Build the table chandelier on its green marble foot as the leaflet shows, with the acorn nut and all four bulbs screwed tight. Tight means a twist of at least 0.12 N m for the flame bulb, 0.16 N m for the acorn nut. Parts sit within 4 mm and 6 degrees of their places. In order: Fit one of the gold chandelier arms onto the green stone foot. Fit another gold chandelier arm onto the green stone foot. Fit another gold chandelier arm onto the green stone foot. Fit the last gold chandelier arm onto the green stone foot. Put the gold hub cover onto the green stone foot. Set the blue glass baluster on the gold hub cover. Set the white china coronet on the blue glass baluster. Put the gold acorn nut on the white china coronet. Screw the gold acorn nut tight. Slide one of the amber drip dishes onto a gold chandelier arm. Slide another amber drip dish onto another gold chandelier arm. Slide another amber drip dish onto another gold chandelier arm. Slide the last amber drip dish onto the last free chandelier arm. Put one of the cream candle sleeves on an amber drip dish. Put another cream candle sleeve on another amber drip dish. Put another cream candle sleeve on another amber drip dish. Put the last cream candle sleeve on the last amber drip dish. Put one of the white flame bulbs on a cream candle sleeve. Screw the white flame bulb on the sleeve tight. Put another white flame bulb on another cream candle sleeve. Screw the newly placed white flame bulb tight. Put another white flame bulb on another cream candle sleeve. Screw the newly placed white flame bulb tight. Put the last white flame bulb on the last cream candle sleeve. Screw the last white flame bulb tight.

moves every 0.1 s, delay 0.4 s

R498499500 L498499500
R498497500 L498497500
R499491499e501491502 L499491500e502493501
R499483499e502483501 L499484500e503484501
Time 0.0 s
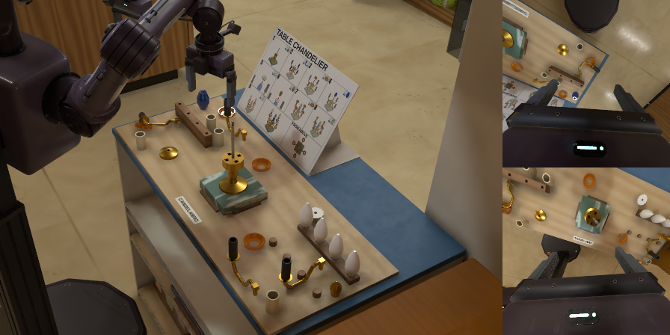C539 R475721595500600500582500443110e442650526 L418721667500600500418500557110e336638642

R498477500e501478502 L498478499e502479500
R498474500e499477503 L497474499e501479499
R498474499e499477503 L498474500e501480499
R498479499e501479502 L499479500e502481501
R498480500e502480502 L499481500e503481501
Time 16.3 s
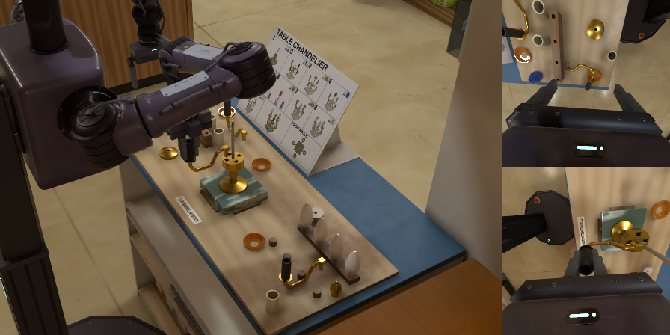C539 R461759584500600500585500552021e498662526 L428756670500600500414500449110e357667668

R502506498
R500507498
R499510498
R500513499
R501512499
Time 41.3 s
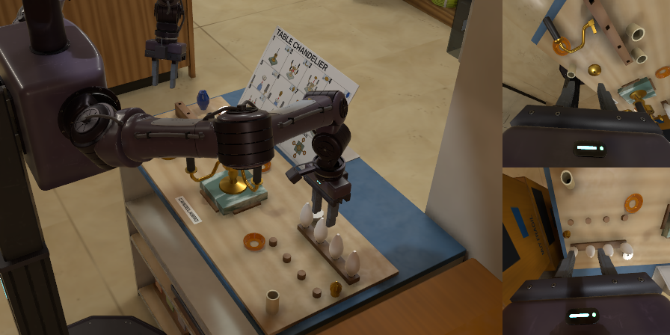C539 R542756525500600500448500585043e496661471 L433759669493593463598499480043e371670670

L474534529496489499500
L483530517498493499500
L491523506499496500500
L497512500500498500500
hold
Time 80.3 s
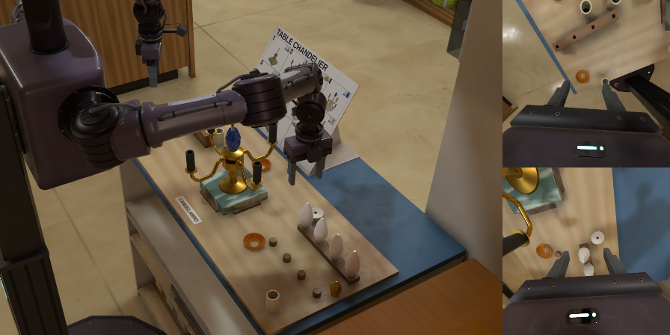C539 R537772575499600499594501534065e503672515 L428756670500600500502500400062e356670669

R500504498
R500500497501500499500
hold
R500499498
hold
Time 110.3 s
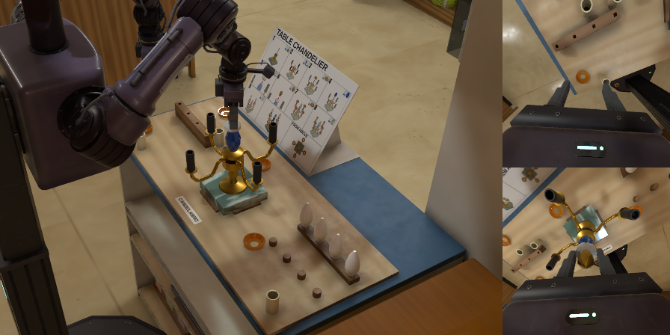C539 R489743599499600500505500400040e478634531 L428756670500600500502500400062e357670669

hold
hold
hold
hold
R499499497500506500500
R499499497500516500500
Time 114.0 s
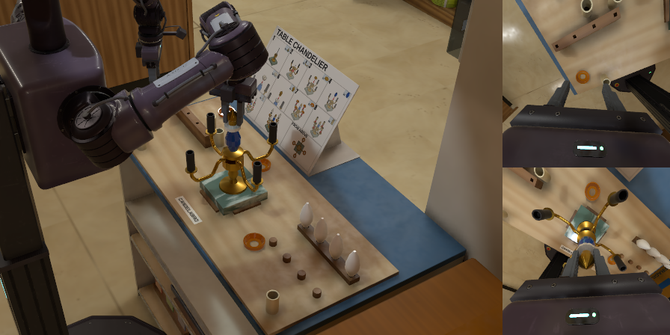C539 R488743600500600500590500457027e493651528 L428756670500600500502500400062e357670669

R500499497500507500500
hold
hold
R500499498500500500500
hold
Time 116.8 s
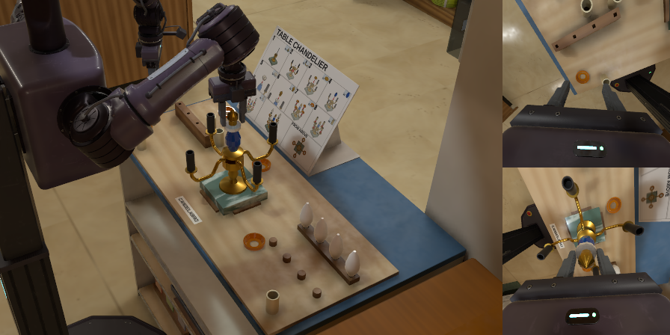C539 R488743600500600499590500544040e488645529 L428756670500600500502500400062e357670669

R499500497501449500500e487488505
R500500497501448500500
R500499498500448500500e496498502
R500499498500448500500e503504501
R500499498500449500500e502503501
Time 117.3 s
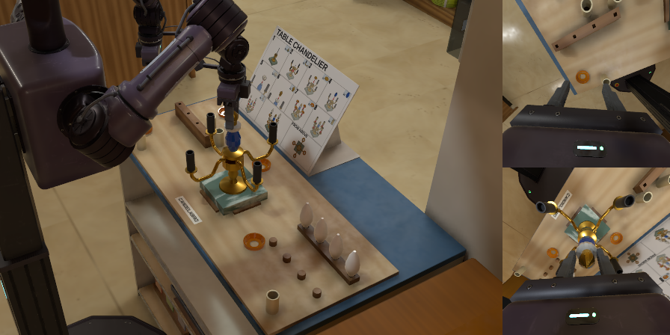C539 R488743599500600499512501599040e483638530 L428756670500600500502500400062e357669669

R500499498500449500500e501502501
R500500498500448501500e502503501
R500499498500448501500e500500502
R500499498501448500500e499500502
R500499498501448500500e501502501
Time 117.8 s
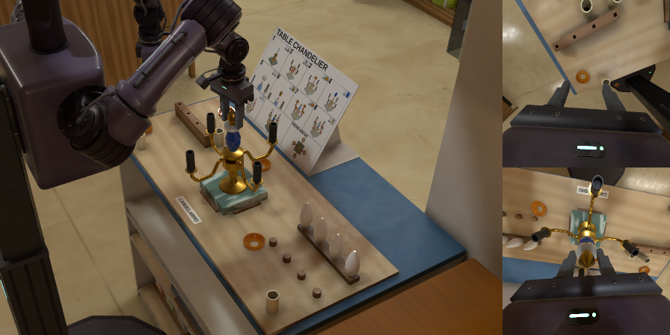C539 R488743599501600499423501563040e480636531 L428756670500600500502500400062e357669669

R501500498500449500500e502504502
R501500499500449500500e501503503
R500499499500448500500e500502503
R500499499500448500500e499501503
R500499499500450500500e498500504
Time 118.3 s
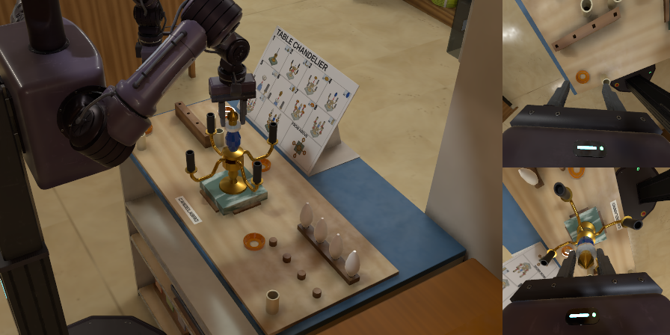C539 R488743599500600500402500478040e480635530 L428756670500600500502500400062e357670669

R500499499500454500500
R500499499500464500500
R499500499500475500500
R500500499500487500500
hold
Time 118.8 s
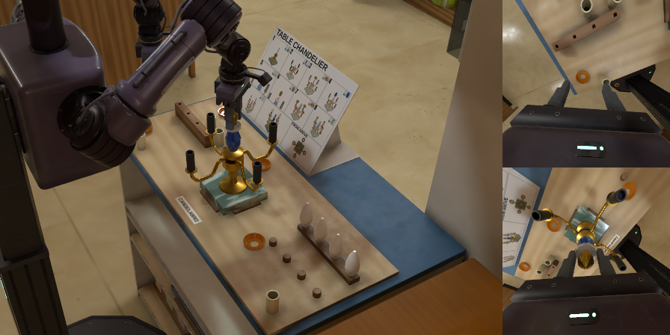C539 R489743599500600500473500404040e480635530 L428756670500600500502500400062e357669669

R500499498
hold
hold
hold
R499499498500500500460
hold
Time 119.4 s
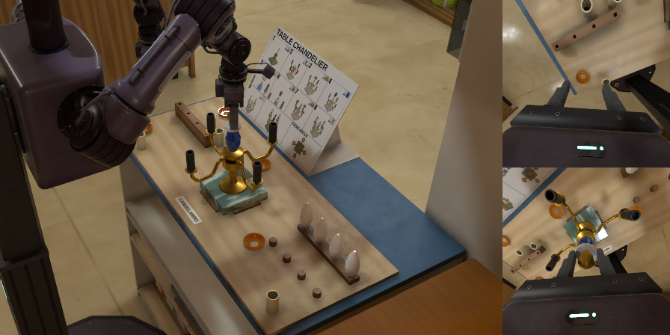C539 R489743599500600500505500400040e477633532 L428756670500600500502500400062e357669669

hold
hold
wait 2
R500500497500505500500
R500500497500514500500
R500500497500525500500
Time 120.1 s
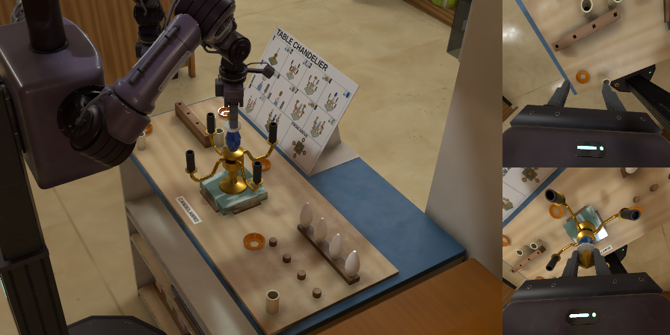C539 R489743599500600500505500400027e477633532 L428756670500600500503500400062e357669669

R499500497500538500500
R499500497500546500500
R499500497500550500500
R499500497500552500500
R499500497500552500500
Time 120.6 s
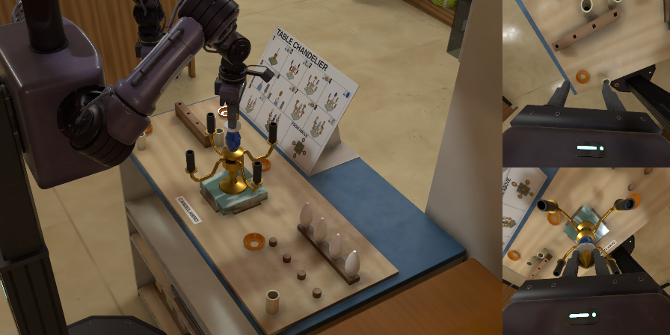C539 R489743599500600500476500403027e479634531 L428756670500600500502500400062e357669669

R499500497500551500500
R499500497500552500500
R499500498500552500500e507512501
R499500498500552500500
R499500498500552500500
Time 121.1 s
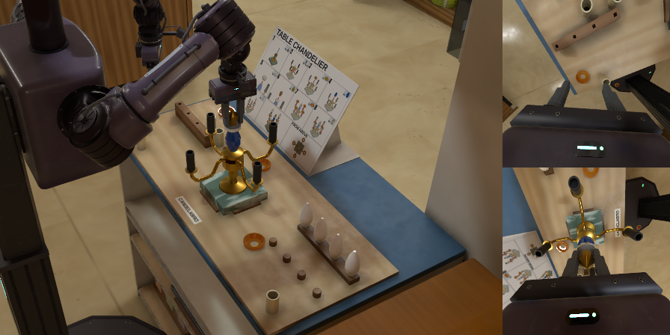C539 R488743599500600500406500465027e486641528 L428756670500600500502500400062e357669669

R499500498500552500500
R499500498500552500500
R499500499500552500500e500504505
R500500499500552500500
R500500499500551500500e498500504
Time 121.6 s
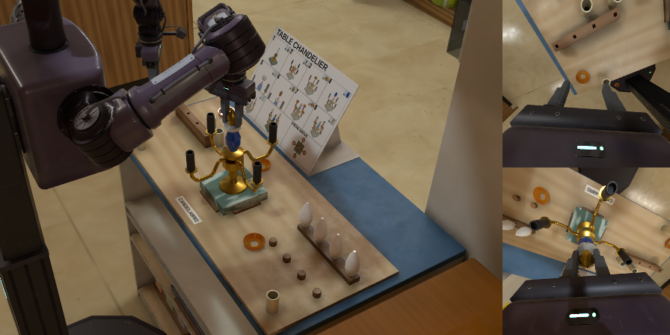C539 R488743599500600500420500560027e492648527 L428756670500600500502500400062e357670669

R500500499500552500500e498500504
R500500498500552500500e498500504
R501500498500552500500e500503504
R501500498500552500500e499500504
R501500498500552500500e498499504
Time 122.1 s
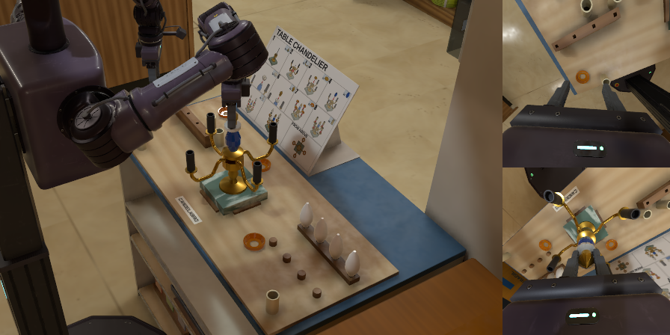C539 R487743600500600500508500600027e493651527 L428756670500600500502500400062e357670669

R501500498500552500500e498500504
R501500498500552500500e499501503
R501500497500551500500e499501503
R501500497500551500500e500502503
R501500497500552500500e499501503
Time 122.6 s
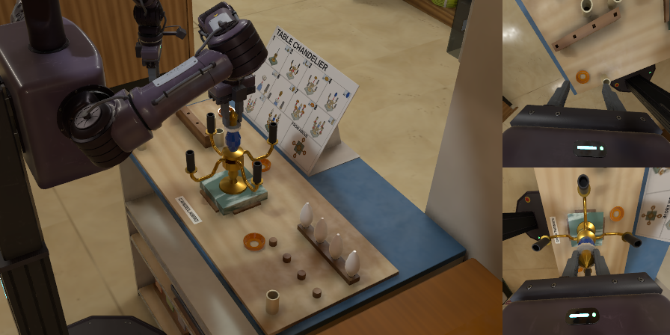C539 R488743600500600500588500547027e493651528 L428756670500600500503500400062e357669669

R501500497500551500500
R501500497500548500500e503509503
R500500497500542500500
R500500497500531500500
R500500497500519500500e504511502
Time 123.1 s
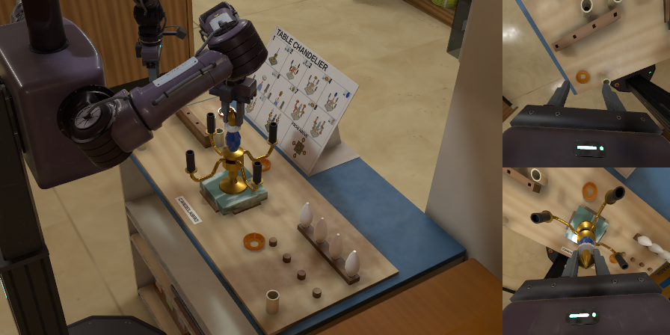C539 R488743600500600500587500451027e493651528 L428756670500600500502500400062e357669669

R500500497500508500500
hold
hold
R499499498500500500500
hold
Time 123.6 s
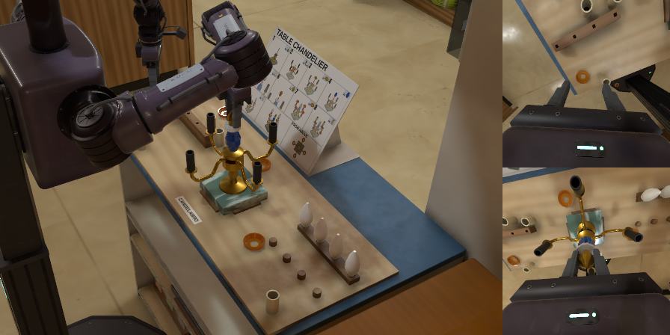C539 R489743600500600500545500410027e495656527 L428756670500600500502500400062e357669669

hold
hold
R499499498500500500500
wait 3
R499499498500499500513
hold
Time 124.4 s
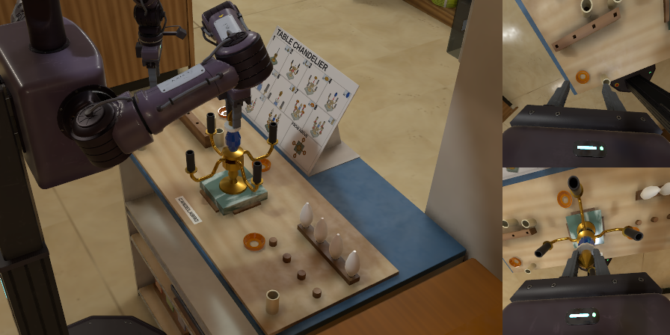C539 R489743600500600500543500410027e495657527 L428756670500600500502500400062e357669669

R499499498500500500500
hold
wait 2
R500500499500498500500
R500500499500489500500e495491503
R500500498500479500500
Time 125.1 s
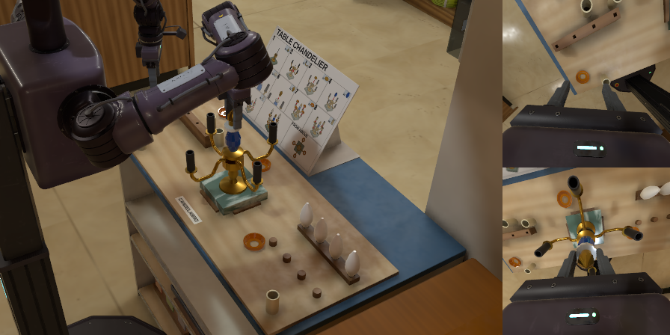C539 R489743599500600500543500410040e495657527 L428756670500600500502500400062e357669669

R499499498500467500500e494489503
R499499499500457501500
R499499499500451500500e492488504
R498500499501449500500
R498499499501449500500
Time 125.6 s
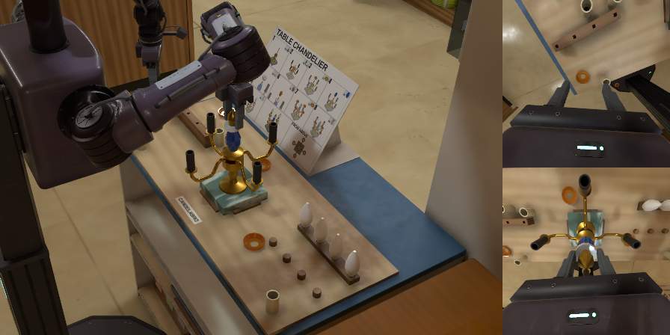C539 R489743600500600499558499419040e494654528 L428756670500600500502500400062e357669669

R499499498500448500500
R499499498500448500500
R498499498500448500500
R498500498500448500500e490488504
R499500498501449500500
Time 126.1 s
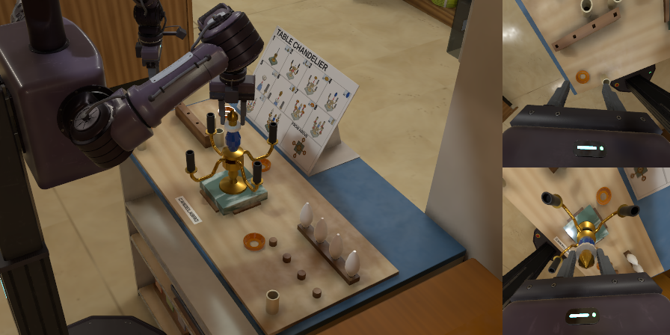C539 R488743600500600500600500507040e491648528 L428756670500600500502500400062e357669669

R500499498501449500500
R499499497500448500500e487487506
R499499497500448500500
R499499497500449500500
R500499498501449500500e497499502
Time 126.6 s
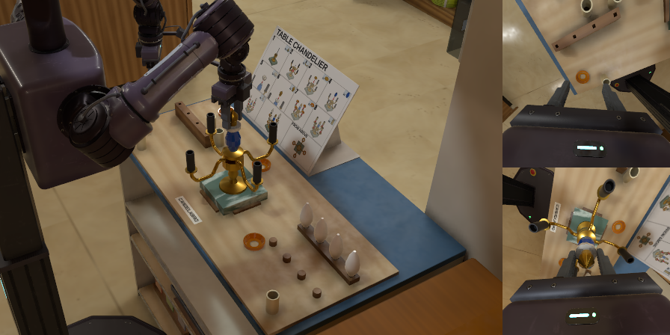C539 R488743600500600500556500583040e486641529 L428756670500600500502500400062e357669669

R500499498501448500500e503503500
R501500497500448500500e502503501
R500500497500449500500e500502502
R500499498500449500500e500501502
R500498499501448500500e499500502
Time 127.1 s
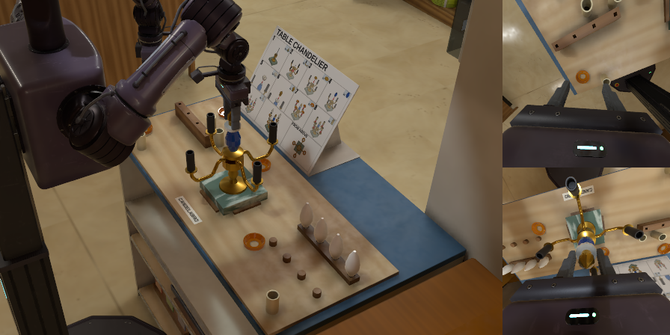C539 R488743599500600500451500587040e481636531 L428756670500600500502500400062e357669669

R500499498500448501500e500501502
R500500498500448500500e502503502
R501500499501448500500e502503502
R501500499500448500500e498501503
R500499499500448500500e498501504
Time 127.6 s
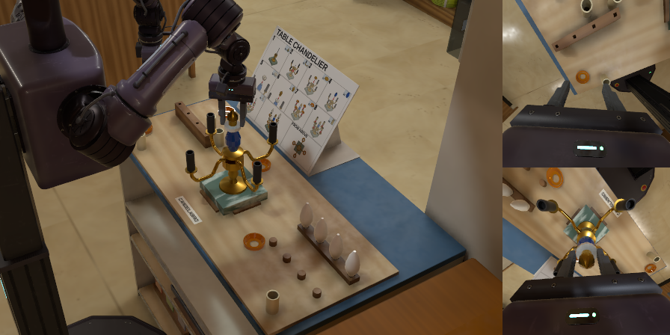C539 R488743599500600500400500506040e481636530 L428756670500600500502500400062e357669669

R500499499500449500500e501502503
R500499499500451500500
R500500499500455500500e494497505
R500499499500465500500
R500499499500476500500
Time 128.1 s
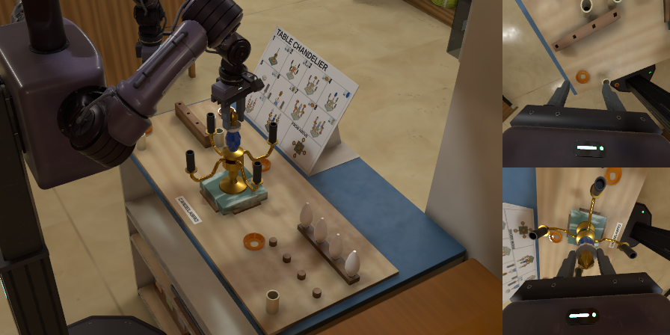C539 R489743599500600500441500419040e481636531 L428756670500600500502500400062e357669669

R500499499500488500500
hold
hold
R499500498501500500460
hold
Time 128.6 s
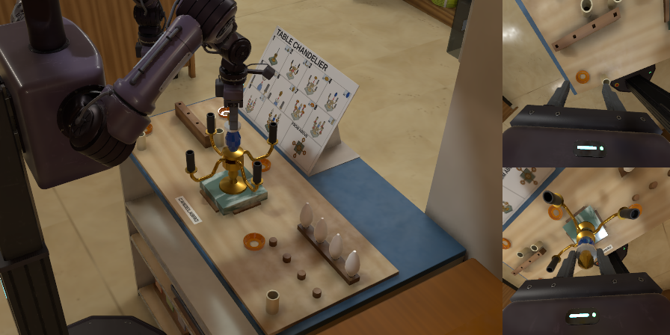C539 R489743599500600499502499400040e478634532 L428756670500600500502500400062e357669669

hold
hold
hold
hold
R500499497499502500500
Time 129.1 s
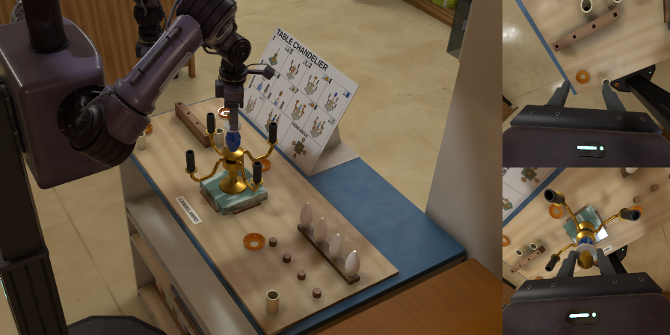C539 R489743599500600500505500400040e478634532 L428756670500600500502500400062e357669669

R500499497499510500500
R500499497500520500500
R499499497500533500500
R499499497500544501500
R499499497500549501500
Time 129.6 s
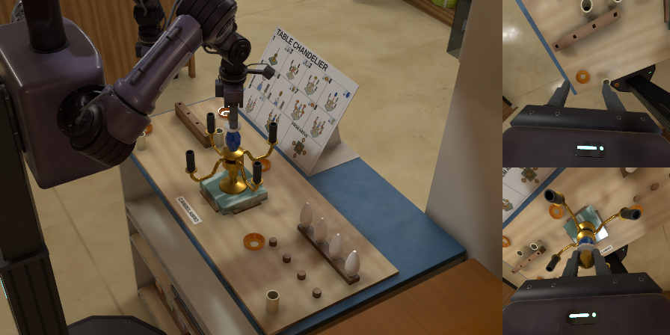C539 R489743599500600500502500400027e478634532 L428756670500600500502500400062e357669669

R499499497500551501500
R499499497500552501500
R499499497499552501500
R499499498500551501500e508512500
R499499498500551501500
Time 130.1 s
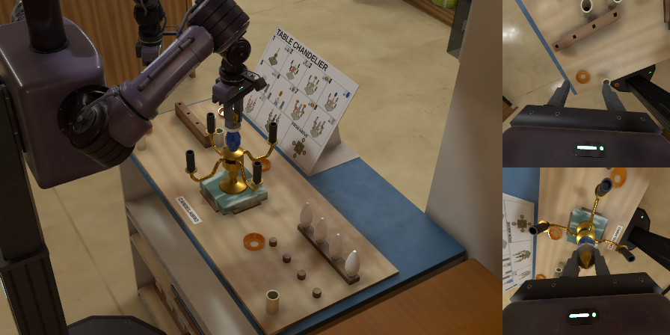C539 R489743599500600500440500420027e484638529 L428756670500600500502500400062e357669669

R499499498500552501500
R499499498500552501500
R499499498500552501500
R499499499500552501500
R499499499500552501500e504509501
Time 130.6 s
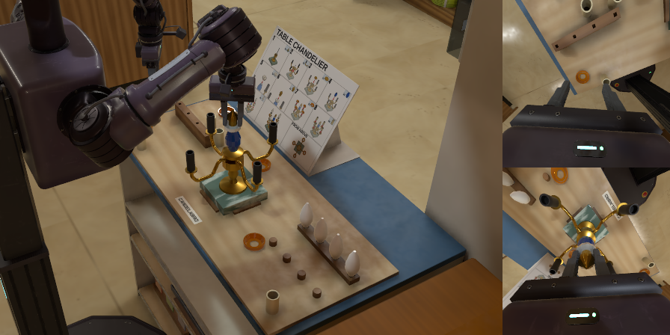C539 R488744599500600501400500506027e490645527 L428756670500600500502500400062e357669669

R499499499501552501500e500502502
R500499499501552501500e500501502
R500499499501552501500e500501501
R500499499501552501500e498498502
R501499499501551500500e499500502
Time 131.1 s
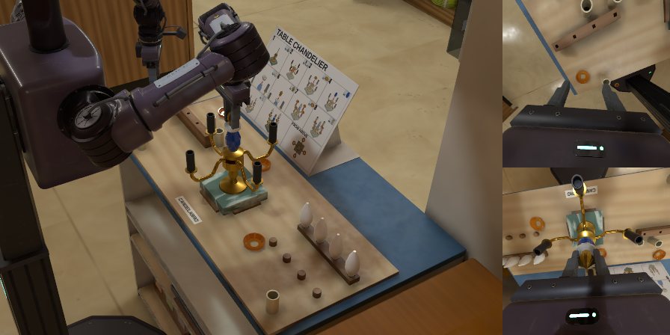C539 R488744599500600500461500592027e494652527 L428756670500600500502500400062e357669669

R501499499500551500500e499501503
R501499498500552500500e499501503
R501499498500552500500e499500503
R501499498500552500500e499501503
R501499498500552500500e499500503
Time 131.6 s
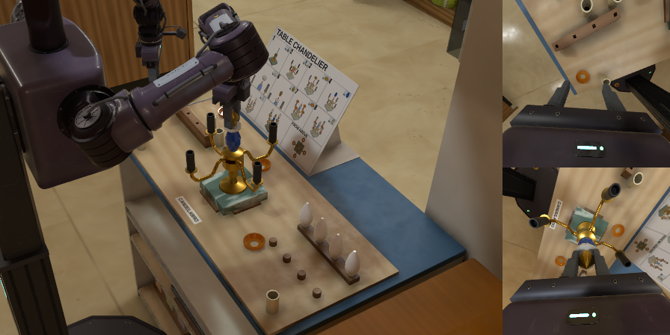C539 R488744600500600501556500583027e493652527 L428756670500600500503500400062e357669669

R501499497500552500500e499501503
R501499497500552500500e498498503
R501499497500551500500e499501503
R501499497500549500500
R501499497500546500500
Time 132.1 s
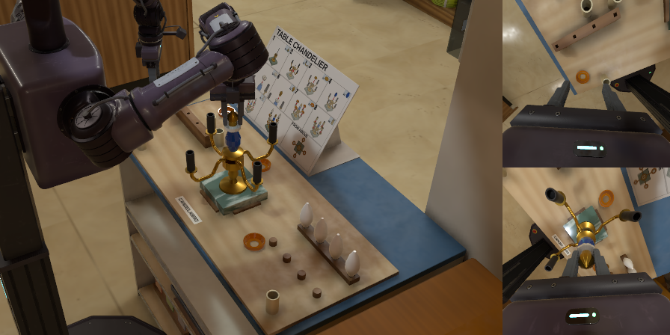C539 R488744600500600500600500497027e493652528 L428756670500600500502500400062e357669669

R500499497500535501500e502506502
R500499497500524501500e503508501
R500499497500512500500
hold
R500499497500500500500
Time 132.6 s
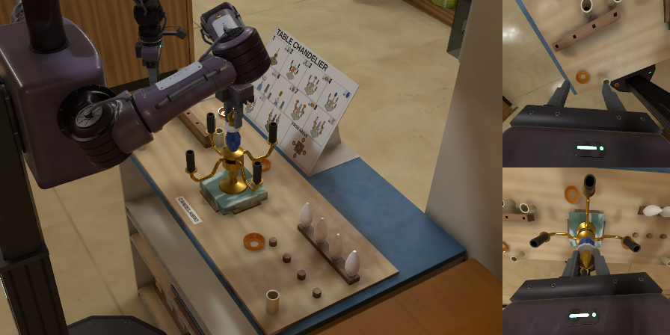C539 R489744600500600500558500419027e494655528 L428756670500600500502500400062e357669669

hold
R500499498
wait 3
R500499498500500500513
hold
hold
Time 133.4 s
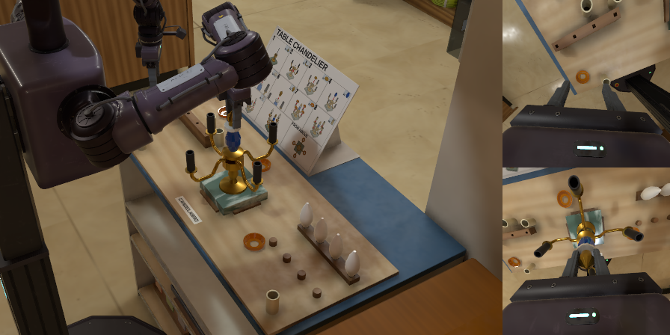C539 R489744600500600500544500410027e495657528 L428756670500600500502500400062e357669669

hold
R499499499500498500500
R498500499500491500500e496493503
R498500499500481500500e493487503
R499499499500468500500
R499499499501457500500
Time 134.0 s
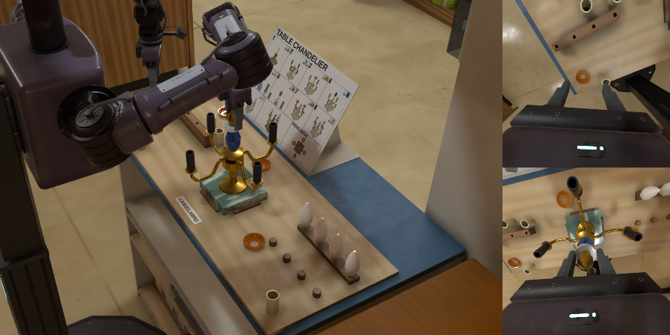C539 R489744599500600500544500410040e495657528 L428756670500600500502500400062e357669669

R499499499501451500500e493488503
R499499498500448500500
R498499498500447500500
R498499499500447500500
R499499499500447500500
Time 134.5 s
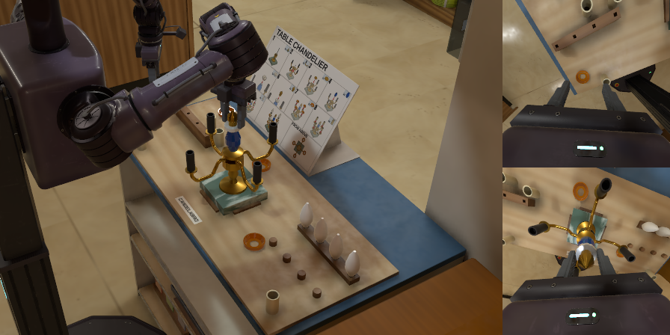C539 R488744600500600500585500448040e493652528 L428756670500600500503500400062e357669669

R499499498500447500500
R498500497500447500500e490488504
R498500497501448500500
R499499498501448500500
R499499498500447500500e486487506
